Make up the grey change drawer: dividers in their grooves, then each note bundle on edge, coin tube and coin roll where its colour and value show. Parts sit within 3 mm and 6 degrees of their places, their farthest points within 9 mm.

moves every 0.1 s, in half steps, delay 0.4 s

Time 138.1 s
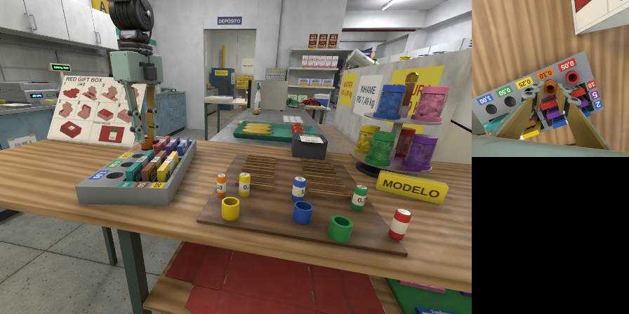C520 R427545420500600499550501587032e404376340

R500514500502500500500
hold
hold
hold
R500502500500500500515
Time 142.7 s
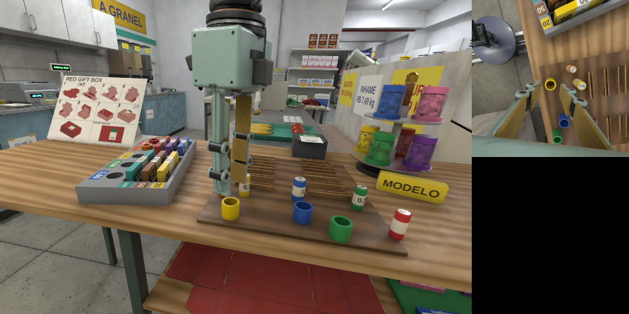C520 R499544342500600500550500587051e446364296

R500528500
R500510500
hold
hold
hold
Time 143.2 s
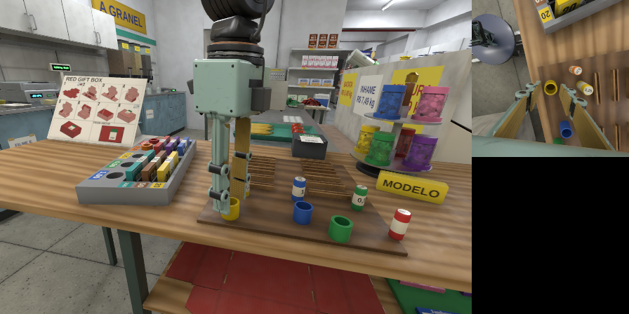C520 R499554342500600500550500587051e451369301

R500500500500500500460
R500500500500500500460
R500500500500500500460
R500500500500500500460
R500500500500500500490
R500500500500500500490
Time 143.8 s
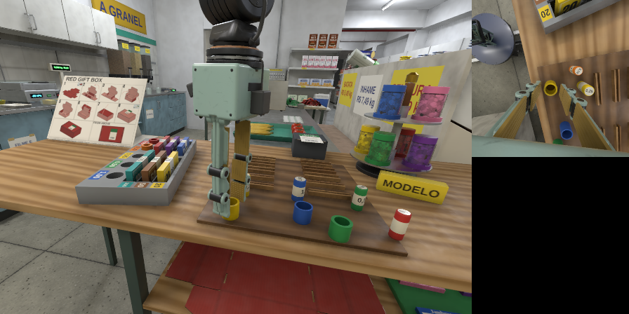C520 R499554342500600500550500587048e452370301

R500500500500500500490
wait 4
R500488500
R498472502
R489444508
R479422518
R461414531
R447422546
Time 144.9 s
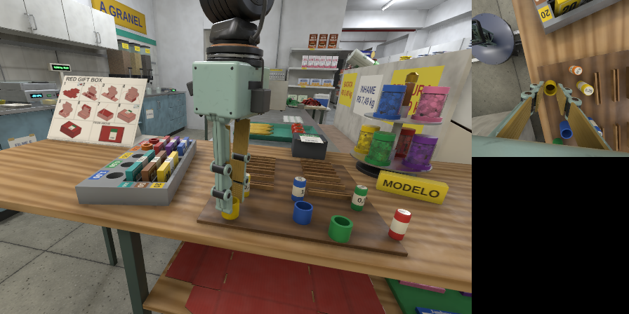C520 R499553342500600500550500587034e451369301

R433442558
R422458566
R416480569
R413494572
R413502574
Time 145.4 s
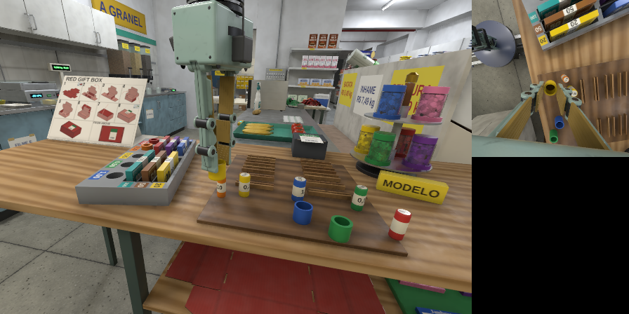C520 R490534350501600500550499586034e437360296

R413502574
R413502574
R411502572
R411502572
R411502572
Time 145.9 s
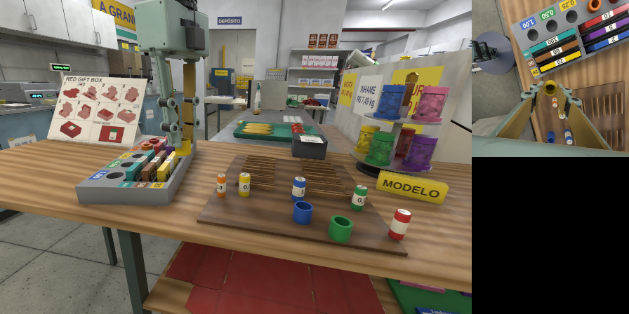C520 R470530366502600499550500587034e423357303

R413504574
R415506571
R422518566
R432532556
R450552541
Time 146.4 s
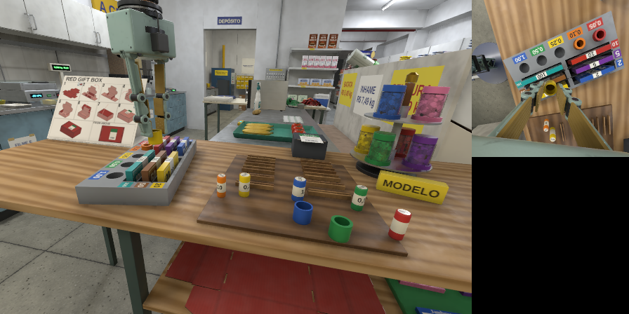C520 R446529387502600499550500587034e412359313

R466560528
R484554515
R495538505
R500518500
R500506500
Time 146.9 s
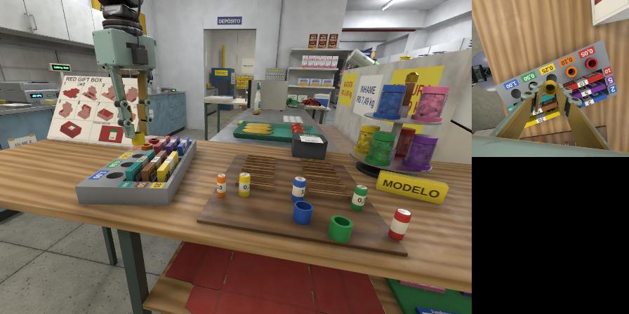C520 R430535400501600499550501587034e404364325

hold
hold
R500504500
R500508500
R500514500
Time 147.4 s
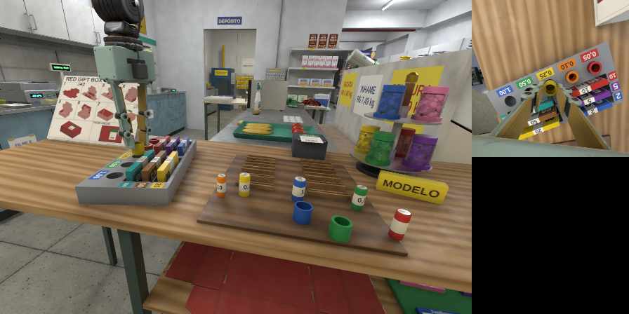C520 R427544402500600500550500587034e405368330

R500514498
R500518498
R500520500
R500524500
R500524500
R500514500
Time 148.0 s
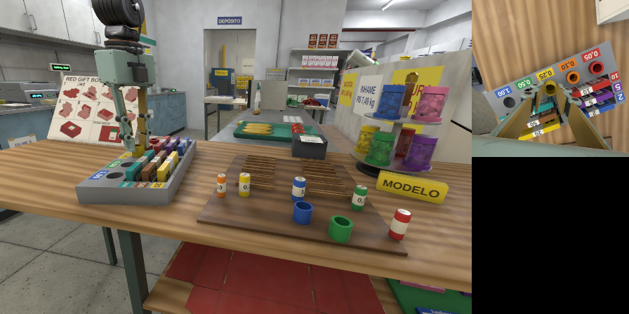C520 R427546402500600500550500587034e405370332

hold
hold
R500502500500500500513
hold
hold
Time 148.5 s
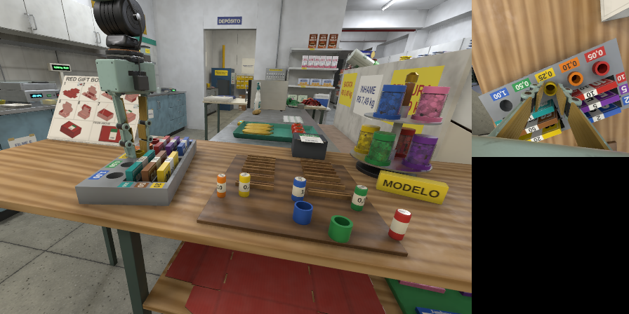C520 R427551402500600500550500587034e406372334

hold
R500498500
hold
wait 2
R500486500500500500504
R502468500
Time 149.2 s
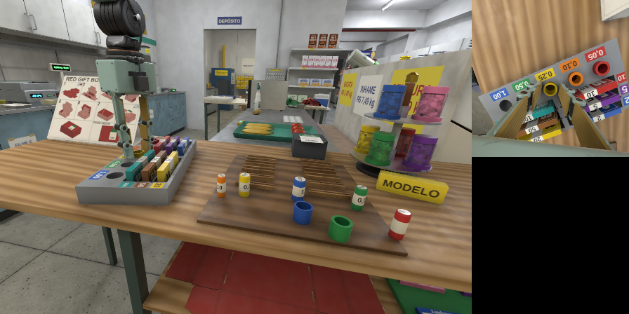C520 R427551402500600500550500587048e406372335

R511444492
R528434483
R553442469
R576460457
R590482446
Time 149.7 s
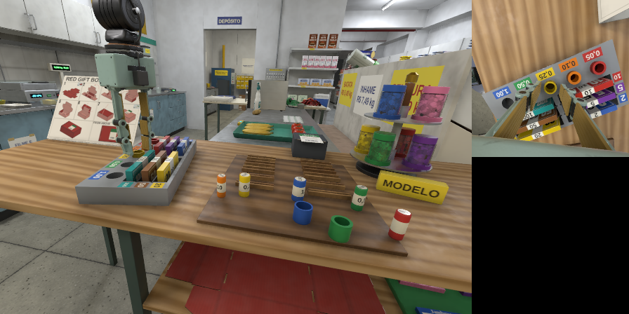C520 R428546402500600500550500587052e405370333

R595494441
R600500442
R600500442
R599500441
R599500441
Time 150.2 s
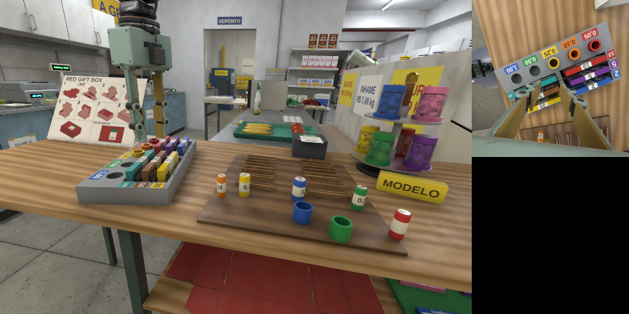C520 R442535393499600501550500587052e411363320

R600500442
R600502442
R600502442
R600500442
R599500441
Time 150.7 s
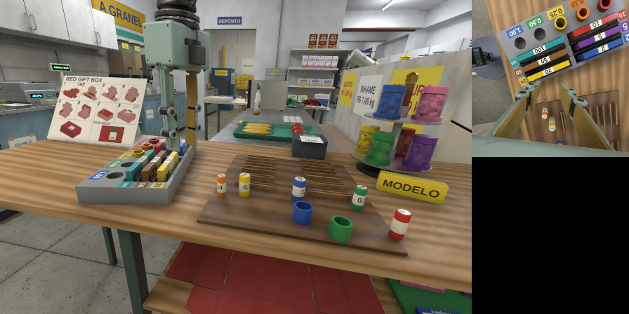C520 R470535376498600501550500587052e425363311

R599502441
R599502441
R600502442
R600500442
R599500441
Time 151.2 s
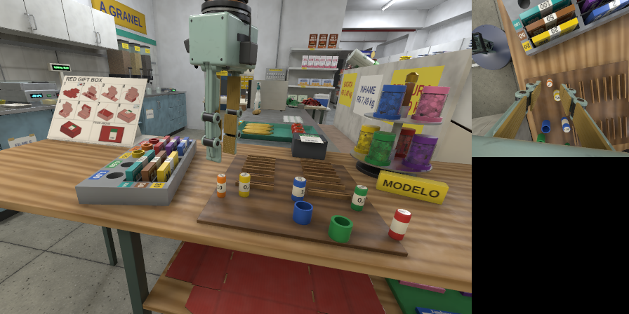C520 R496535361498600501550500587052e439364303

R599502441
R599504441
R600504442
R594506445
R581522454
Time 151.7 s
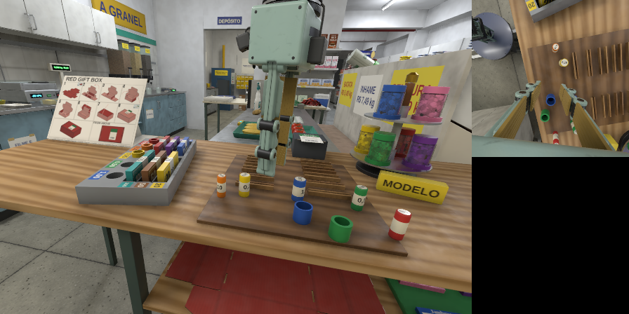C520 R522535345498600501550500587052e453368295

R563536463
R543540477
R524534488
R510520496
hold
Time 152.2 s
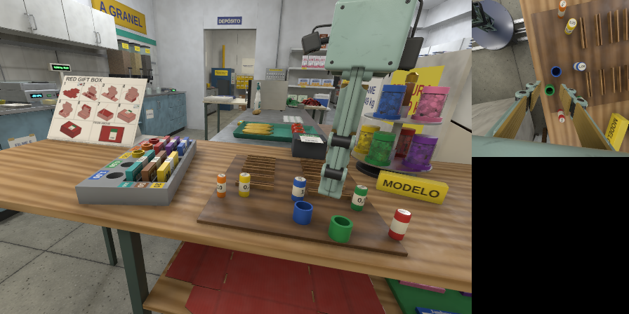C520 R545538331498600501550500587052e468374288

hold
hold
R500512502
R500522502
R500540500
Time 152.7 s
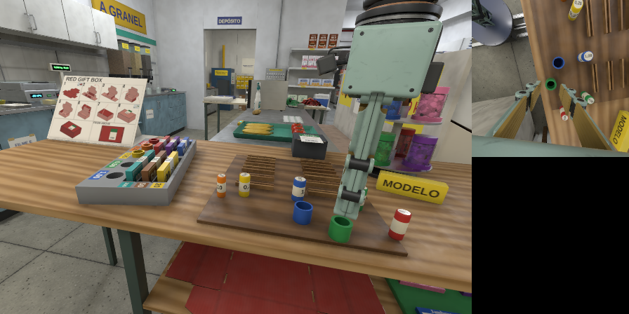C520 R549544328499600500550500587052e474379288

R500550500
R500544500
R500528500
hold
R500504500
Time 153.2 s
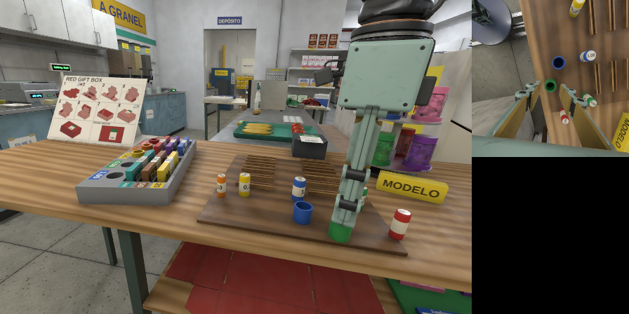C520 R549549329500600500550500587052e475381289

hold
hold
R500500500500500500460
R500500500500500500460
R500500500500500500460
R500500500500500500460
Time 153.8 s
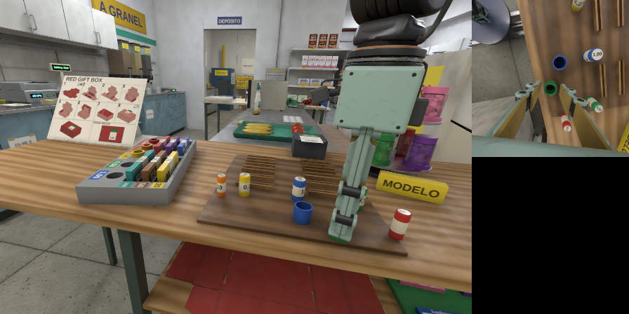C520 R549554329500600500550500587052e478384290

R500500500500500500461
hold
hold
hold
R500488500
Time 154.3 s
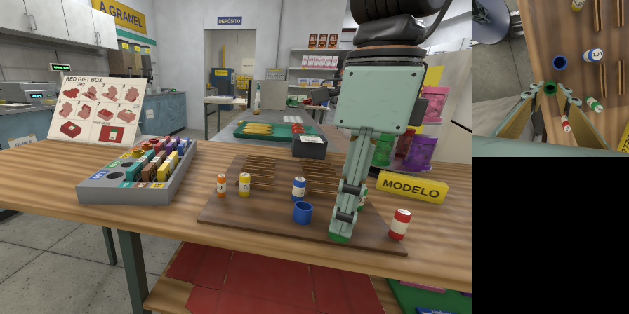C520 R549554329500600500550500587034e478384290

R498470500
R487440506
R472418513
R449410523
R432420532
R413442539
R404462543
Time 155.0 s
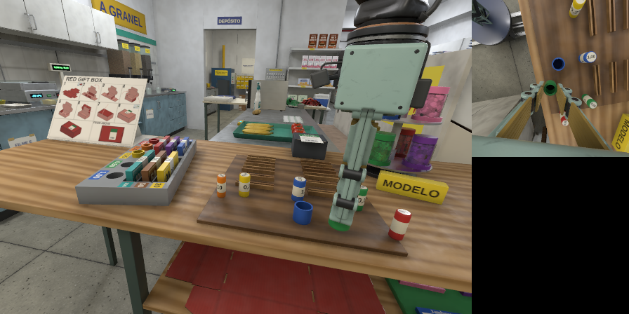C520 R549549329500600500550500587034e475381289

R399482548
R395494548
R393500549
R393502549
R395502548
